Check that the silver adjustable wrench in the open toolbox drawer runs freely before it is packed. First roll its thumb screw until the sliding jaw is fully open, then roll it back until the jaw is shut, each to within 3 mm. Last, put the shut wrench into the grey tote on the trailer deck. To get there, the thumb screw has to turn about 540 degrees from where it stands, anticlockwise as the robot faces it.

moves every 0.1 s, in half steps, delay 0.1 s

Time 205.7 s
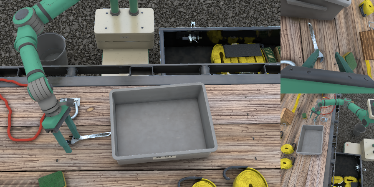C562 R431805351530585456475462411070e378759473

R492512501
R488514502
R488506502
R500496500
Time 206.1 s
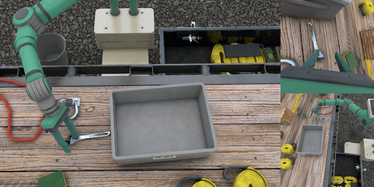C562 R429805351530585456475462411069e378760473

R502494498
hold
hold
hold
R500496514
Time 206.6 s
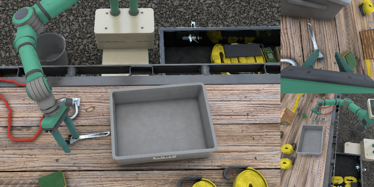C562 R430805351530585456475462411070e378759473

R498494528e489508521
R498494530
R499494524
R502496516
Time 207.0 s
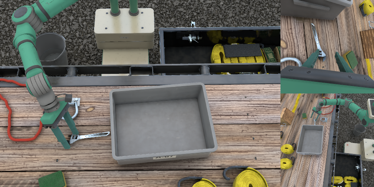C562 R429804355529585455475462411070e375760477

hold
R498500500
R496500497
R497500494
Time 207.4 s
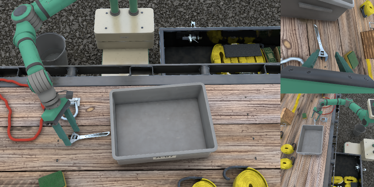C562 R430803358530585456475462411070e375760478

R498504473
R498508457
R498514469
R499514492
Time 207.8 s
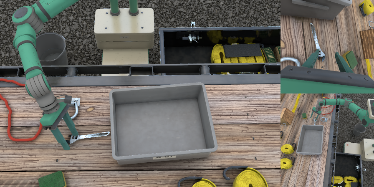C562 R429804352530585456475462411070e377760474

R493512505
R492508503
R496498501
R500490500
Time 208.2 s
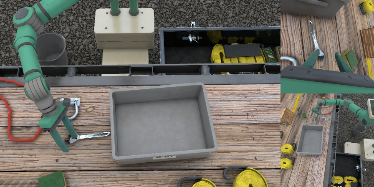C562 R427806352530584456475462411070e377761474

R508488497
R510496497
R506506499
R502512500
